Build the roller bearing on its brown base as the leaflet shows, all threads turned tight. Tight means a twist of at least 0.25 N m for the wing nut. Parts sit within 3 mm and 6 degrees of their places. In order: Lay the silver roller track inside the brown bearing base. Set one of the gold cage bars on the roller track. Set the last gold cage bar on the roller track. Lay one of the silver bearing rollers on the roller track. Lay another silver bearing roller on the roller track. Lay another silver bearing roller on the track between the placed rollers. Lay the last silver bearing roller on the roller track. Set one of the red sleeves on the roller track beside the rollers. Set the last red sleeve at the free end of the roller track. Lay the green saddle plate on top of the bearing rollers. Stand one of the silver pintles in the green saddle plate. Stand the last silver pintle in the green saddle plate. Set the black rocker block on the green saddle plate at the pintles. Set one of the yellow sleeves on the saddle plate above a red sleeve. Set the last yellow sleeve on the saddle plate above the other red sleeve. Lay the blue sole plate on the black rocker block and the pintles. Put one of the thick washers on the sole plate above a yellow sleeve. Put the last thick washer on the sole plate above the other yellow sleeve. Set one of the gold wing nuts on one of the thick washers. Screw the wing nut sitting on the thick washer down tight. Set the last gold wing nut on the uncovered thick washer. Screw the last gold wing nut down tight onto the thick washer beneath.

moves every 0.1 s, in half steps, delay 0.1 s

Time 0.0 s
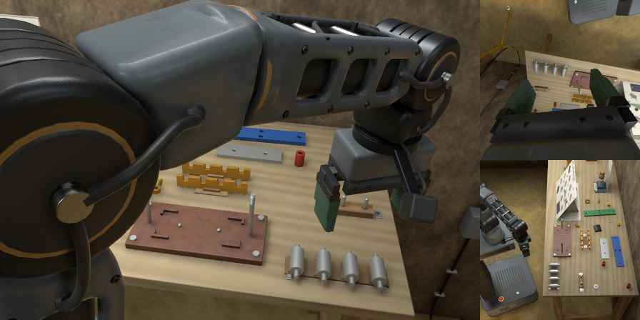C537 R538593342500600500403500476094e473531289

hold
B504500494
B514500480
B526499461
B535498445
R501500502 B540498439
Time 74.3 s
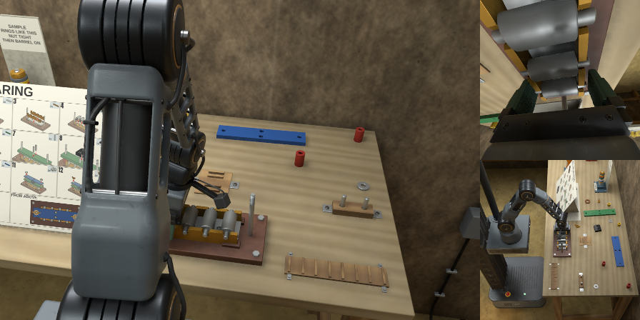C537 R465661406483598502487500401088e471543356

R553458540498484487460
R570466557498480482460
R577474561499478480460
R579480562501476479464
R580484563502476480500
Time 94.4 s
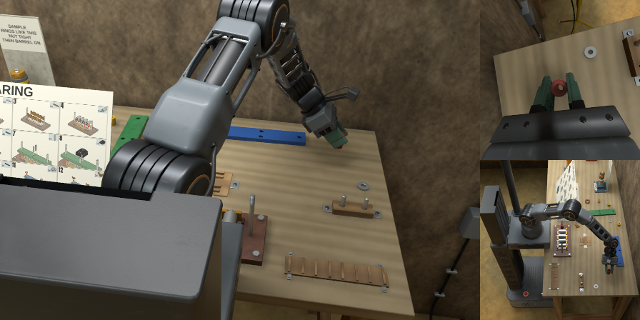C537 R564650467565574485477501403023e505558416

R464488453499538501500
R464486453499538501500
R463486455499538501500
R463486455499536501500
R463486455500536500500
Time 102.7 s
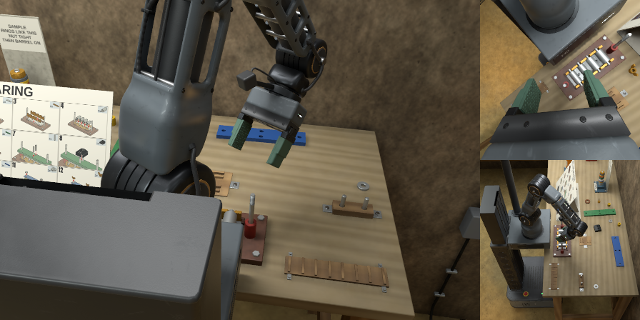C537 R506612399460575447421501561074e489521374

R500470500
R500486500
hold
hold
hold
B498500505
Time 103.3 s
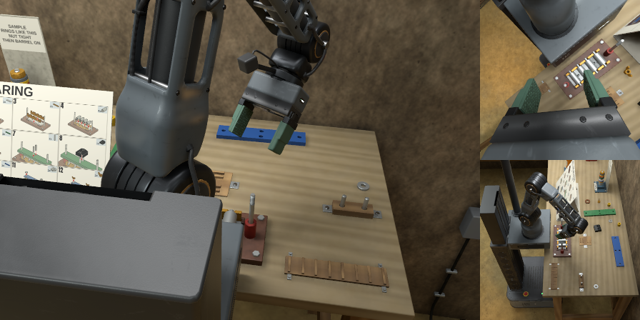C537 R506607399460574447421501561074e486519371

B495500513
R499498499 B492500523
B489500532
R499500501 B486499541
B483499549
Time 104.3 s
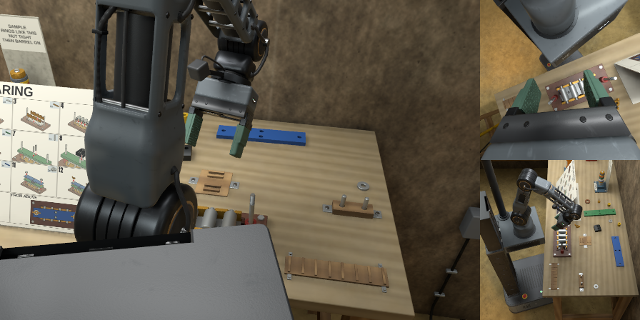C537 R486607391478574437406501533074e477519359

B472498577
R500500500 B471498580
B471498582
B471498581
B471498580
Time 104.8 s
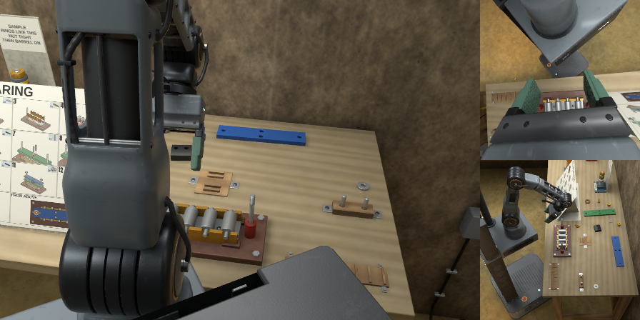C537 R471606377498574433400501504074e471519345

B472498578
B474498574
B475498568
B477498563
B479498557
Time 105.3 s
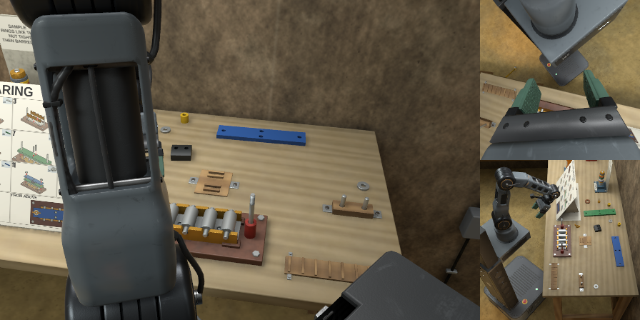C537 R460607361517574435403501476074e470519329

B482499550
B485499541
B488499534
B491499526
R502500502 B494499517
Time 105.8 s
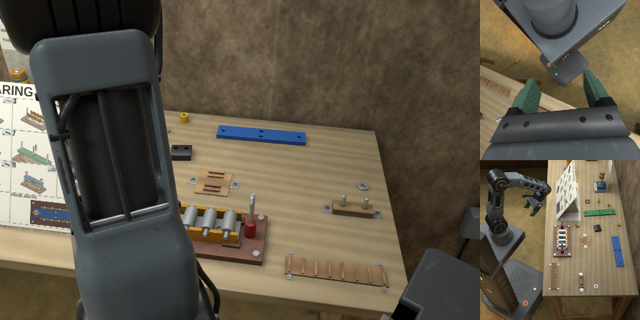C537 R456606350527574439408501460074e471519320

R501500502 B497499508
B504499502
B516499500
B528499501
B540500504
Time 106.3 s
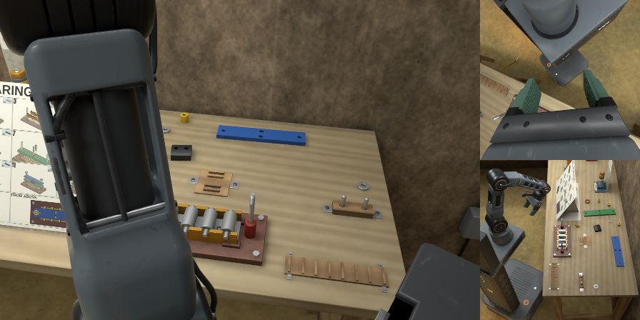C537 R454606352528575439409501459074e470519320

B549500506
B557500505
B561500503
B564500503
B563500503
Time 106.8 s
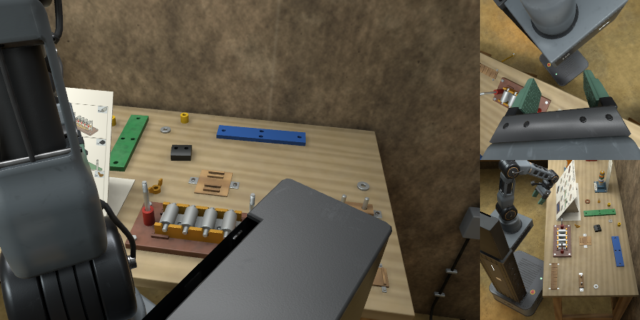C537 R429606369528574439409501459074e448519336

B560500503
B554500503
B546501502
B535501502
R502498499499502502500 B524501501
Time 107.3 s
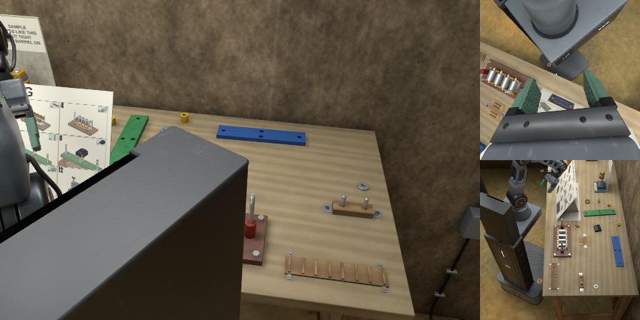C537 R404607387529574439409501458074e420519356

B511501499
R502500499500500500500 B503500496
B500500488
B501500477
B503500467
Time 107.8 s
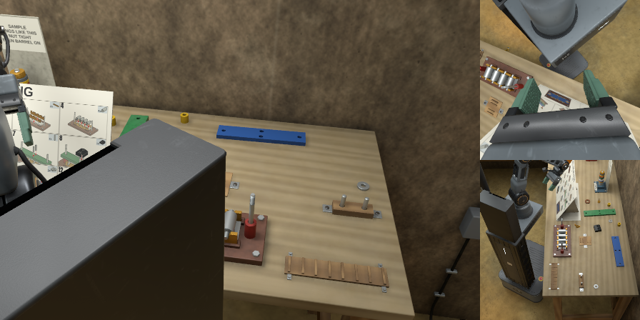C537 R402606389527574439408500460074e418519358

R502500500 B504500459
B505500453
B505500446
B506500440
B507500433
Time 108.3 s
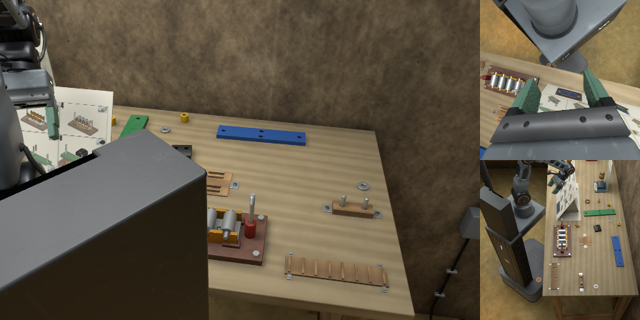C537 R413607397514574435402500479074e422519363

B508500428
B508500424
B508500421
B508500419
B509500418
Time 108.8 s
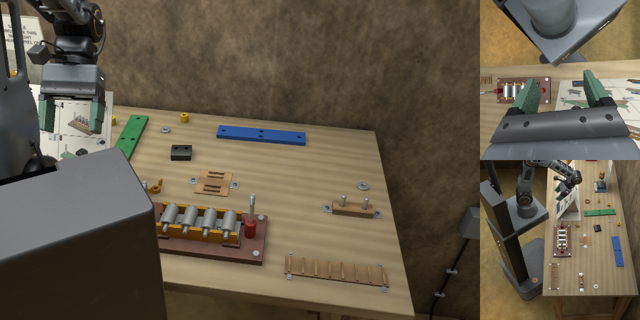C537 R428607404497574433400500504074e427519369

B509500418
B508500418
B508500420
B508500424
B508500428
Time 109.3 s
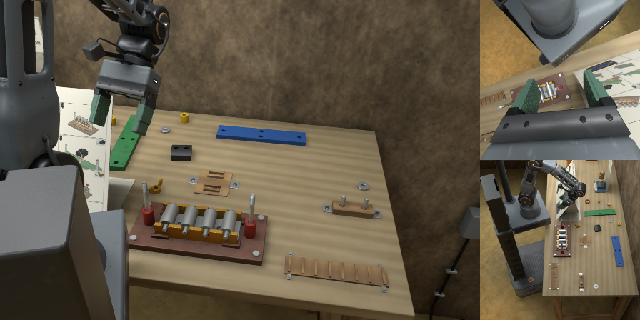C537 R447606407477574437406500534074e436519373

B507500434
B506500440
B506500447
B505500454
B504500463
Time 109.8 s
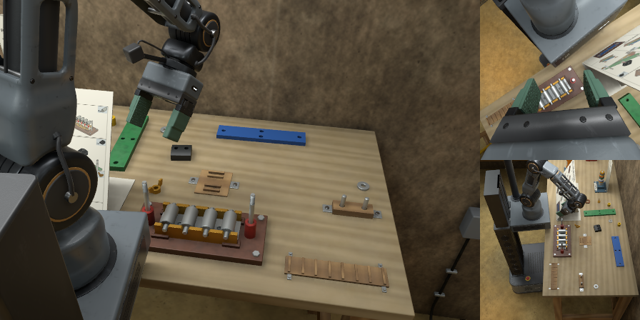C537 R462607405464574444416500554074e444519375

B503500471
B502500481
B501500490
hold
hold
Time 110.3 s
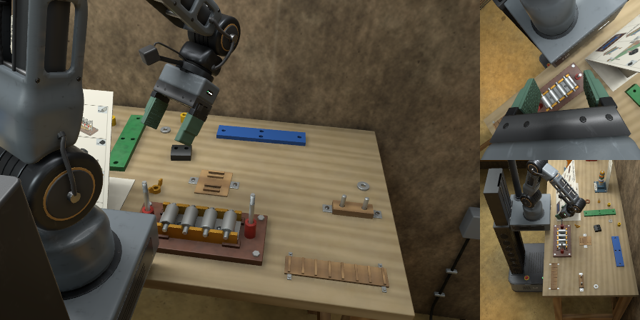C537 R467607404459574447421500561074e447519375

hold
R498500523503496497500 B500500500
R498500550507492495500
R495502577510488493500
R493504597512484492500
R489504607515482492500
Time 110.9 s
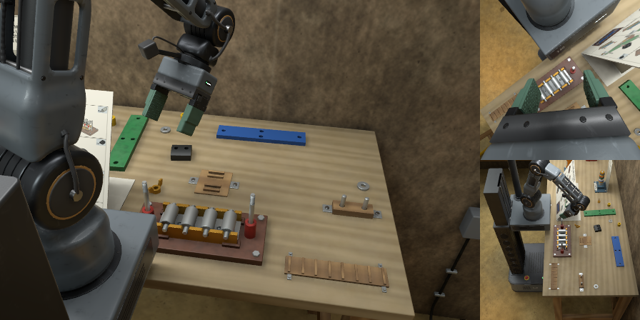C537 R467607413465578448418501557074e448521380

R488502611517482491500
R482502608517482491500
R475502607517482494500
R466504605518480492500
R456504601518480492500
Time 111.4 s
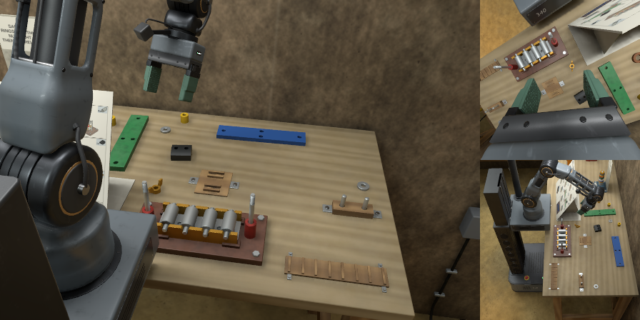C537 R461607445481588456408500540074e447527396

R446508594520480493500
R440520589518482495500
R441544576517484496500
R445566563515486498500
R448582550513488498500
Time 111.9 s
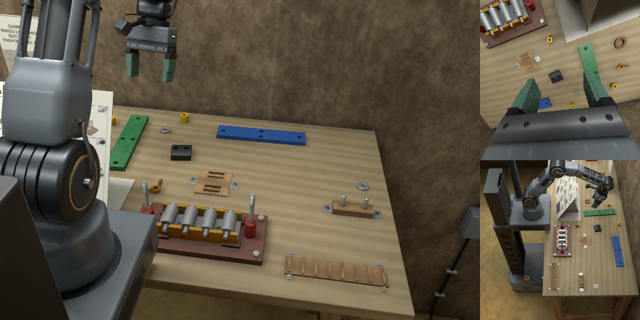C537 R446614468492594467403500524074e440535409

R452590543510490498500
R455594540510490498500
R456596539511490500500
R456596536511490500500
R458594534511492500500
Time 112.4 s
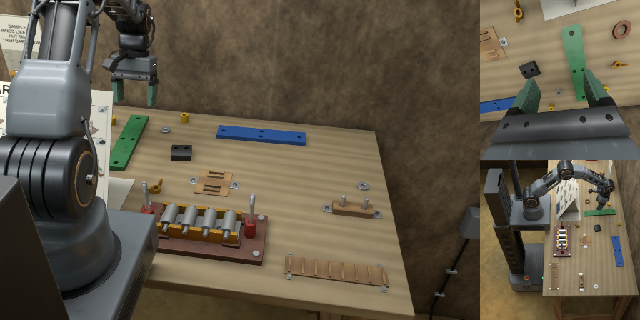C537 R435636479497597475401500515074e436544419

R463584531508492500500
R470570527508494500500
R477550519506496500500
R485532513503496500500
R492516506503498500500
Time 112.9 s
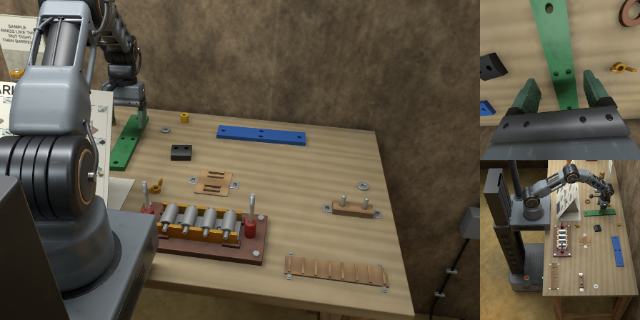C537 R425656486499598481400500508074e431557427

hold
R501500499
hold
hold
hold
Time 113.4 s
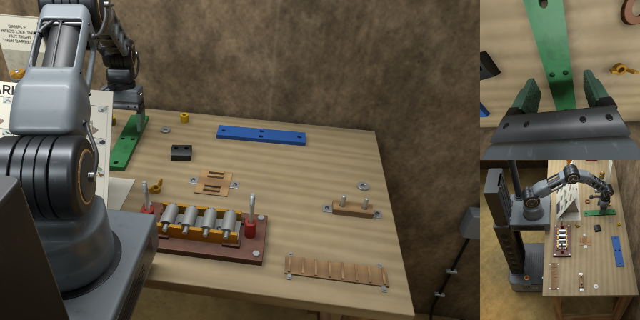C537 R424658487499598483400500507074e430559428

R503514497
R503530494500498500500
R503540494
R503540497
R501534499
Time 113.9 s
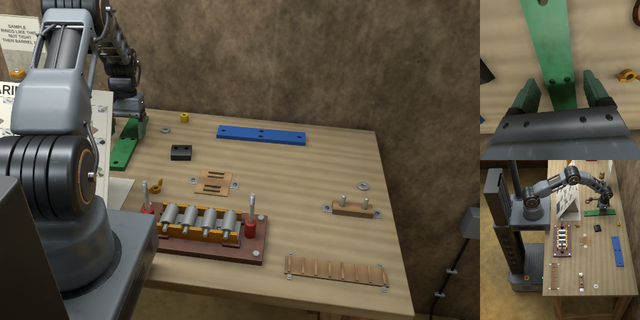C537 R425666486499598482400500507074e430563430

R500524500
R500510500
hold
R500500500
R500500500500500500468
hold
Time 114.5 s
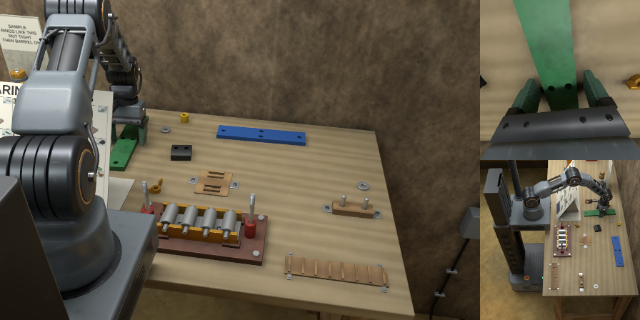C537 R425669486499598483400500507074e430565431

hold
hold
hold
hold
hold
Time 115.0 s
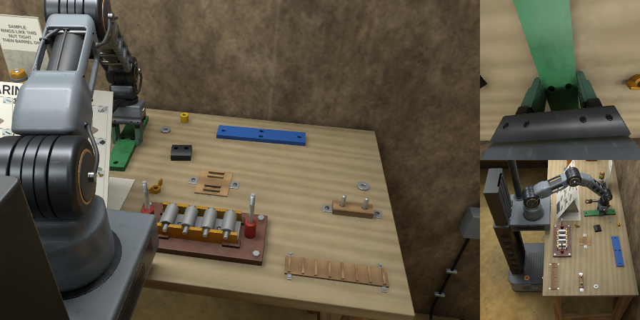C537 R425669486499598483400500507052e430565431

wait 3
R501478499500502500500
R508454497500504500500
R528422493501514501500
R547398484500526500500
R559394481500532500500
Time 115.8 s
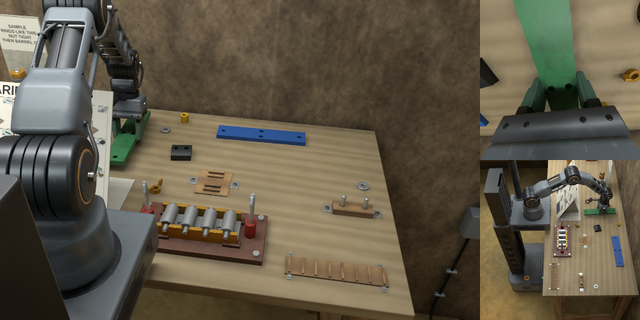C537 R429659485497598483401500514052e434555426

R560398479500532500500
R560402476500532500500
R561404475500532500500
R563412473500534500500
R564424472500536500500
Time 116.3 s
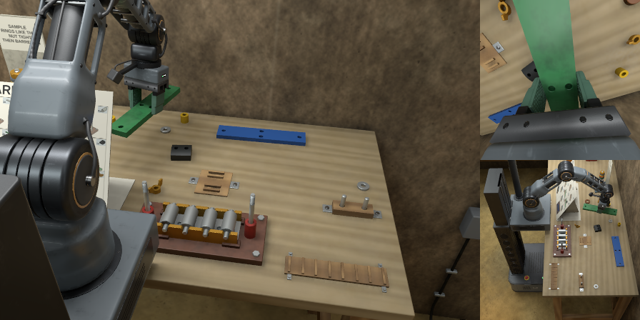C537 R443637479493598484409500541052e441542416

R562444468500536500500
R559462465500536500500
R555478461500536500500
R551486460500536500500
R546490453500536500500
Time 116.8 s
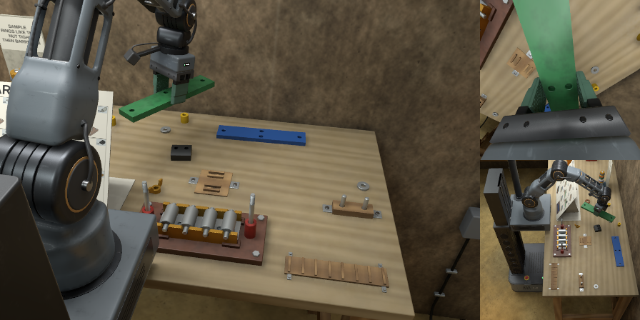C537 R461625469487598488431500572052e449533404

R543492450500536500500
R540492447500536500500
R537492445500536500500
R533496441499536499500
R528500436499536499500
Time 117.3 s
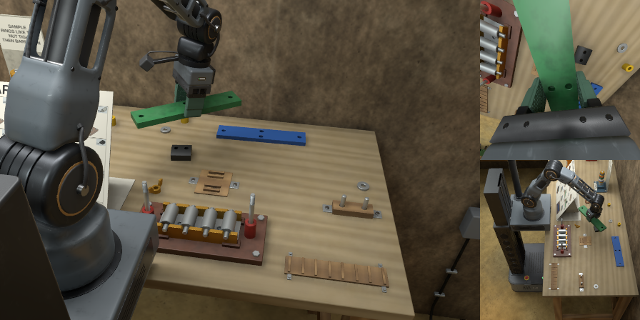C537 R472626455484598493460500592052e452527394

R527506435500536500500
R525508434500536500500
R524508432500536500500
R523508434499534501500
R520508440499530501500
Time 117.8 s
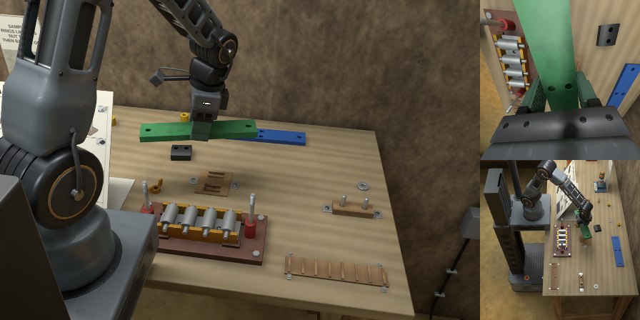C537 R479629439483599499491500600052e453524386

R516506450500526500500
R511502464500518500500
R508498477500512500500
R505494488
hold
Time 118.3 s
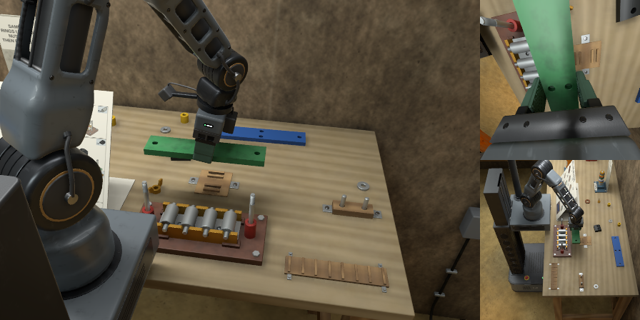C537 R483633427482598502513500599052e454522381

hold
R500492500
R500492497
R496492480
R495492461
R493492437
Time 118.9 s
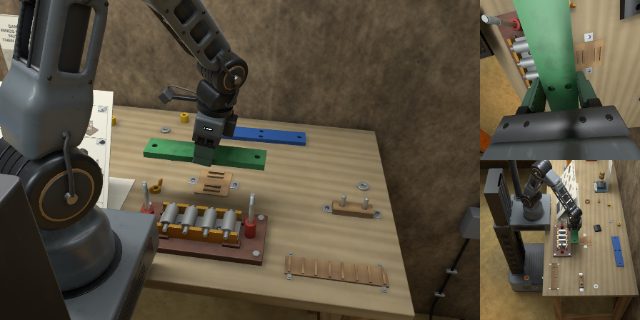C537 R482633423483598502513500599052e453521379

R490492423
R488494424
R490496437
R495502461
R498506479
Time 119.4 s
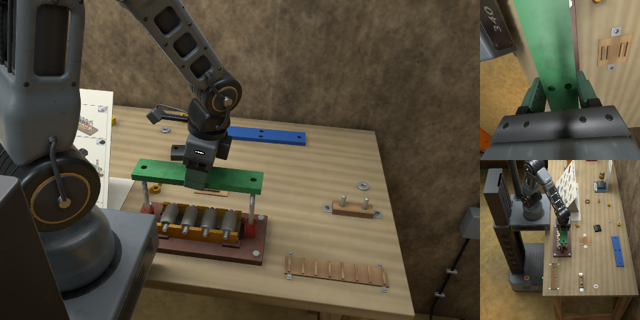C537 R480634406483598502513500599052e449519371

R501502493
R500496497
R500492500
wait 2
R500494500
R501498499
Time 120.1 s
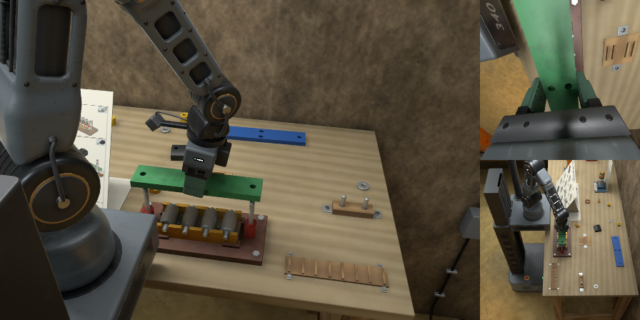C537 R480635405483598502513500599052e449519371

R501500499
R501502499
R500502500
R500502500
R500502500
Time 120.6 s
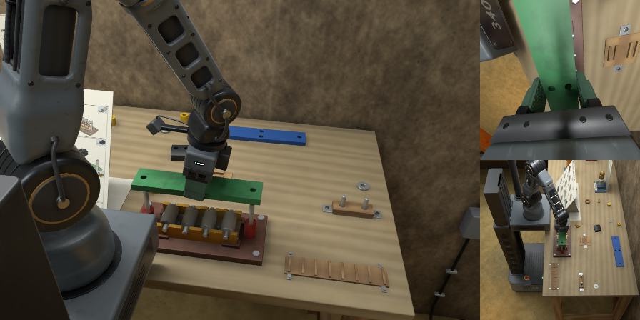C537 R480638405483598502513500599052e452520372

R500502500501500499500
R500502500
R500502500
R501502499
R501502499
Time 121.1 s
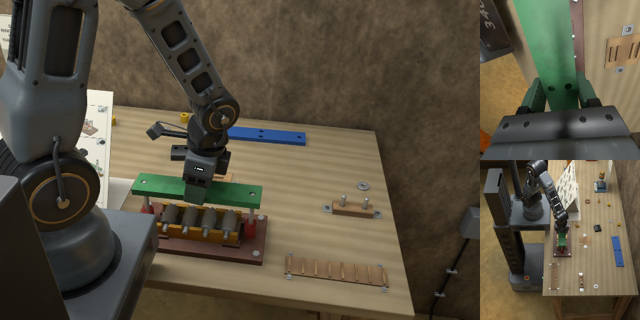C537 R480640405483599503513500599052e453520374

R500502500
R500502500
R500502500
R500502500
R500492500
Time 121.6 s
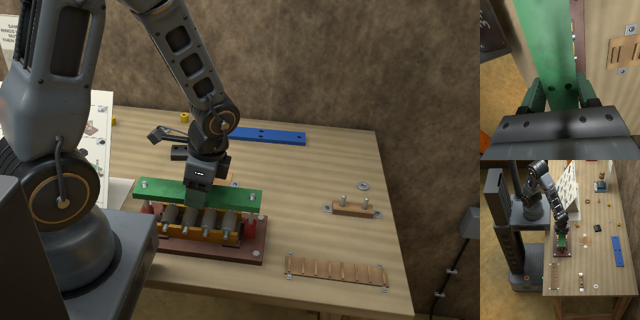C537 R480643405483598503513500599052e455521375

hold
hold
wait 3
R503492500
R504494498
R506494500
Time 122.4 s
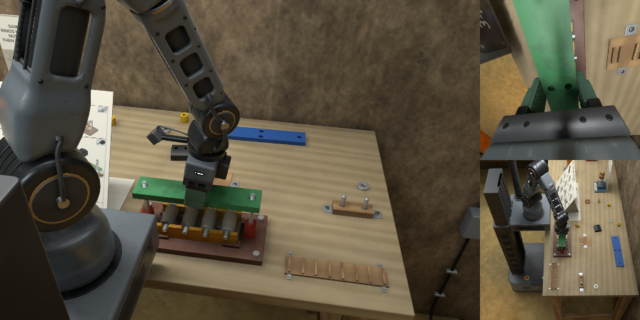C537 R480643405483599503513500599052e455521375

R503496500
R499496499
R496496496
R496498499
R496498502
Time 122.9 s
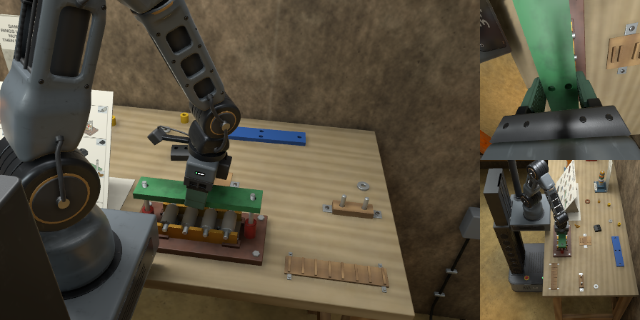C537 R480643404483599503513500599052e455521375

R503494500
R505492494
R503492497
R500494500
hold
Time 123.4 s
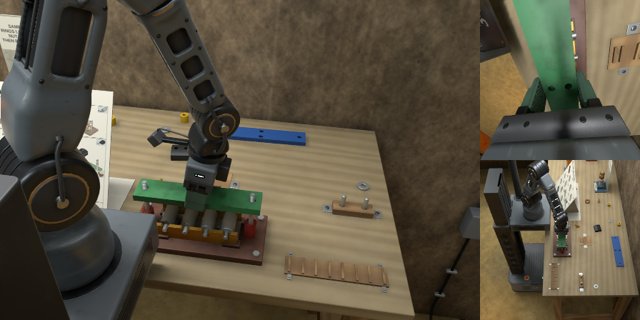C537 R481644404483599503513499599052e456521376

hold
hold
R500504500
R500516500
R500522500
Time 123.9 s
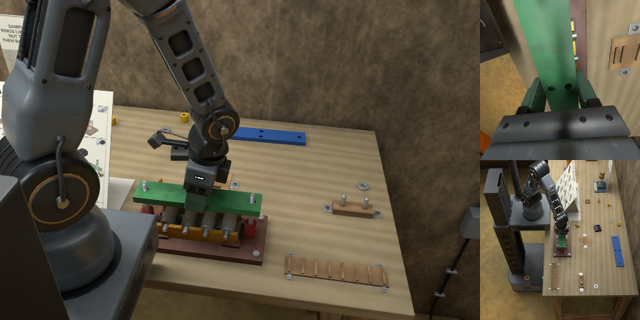C537 R480646404483599503513500599052e458523378

R500520500
R500520500
R501520501
R500516500
R499518499500500500510
